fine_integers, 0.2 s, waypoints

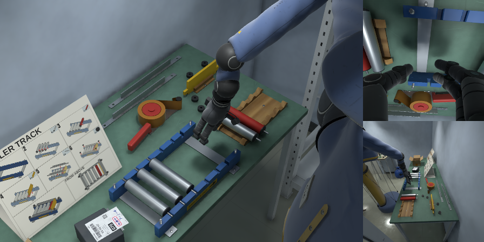R 430 -635 121, 19 -12 -97, 49 87 -1, 43, tips 0 -33 177, 15 32 178, -15 32 178. Base. Camera 281 602 1460, 14 -68 -72, -98 -20 1
42958,-63456,12132,7318,28292,-1011,4310,0,-3346,17674,1517,3241,17797,-1517,3188,17799,0,0,0

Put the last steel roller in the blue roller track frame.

40002,-68178,12032,7134,28639,-3209,4317,0,-3296,17629,1517,3206,17790,-1517,3197,17795,0,14,1
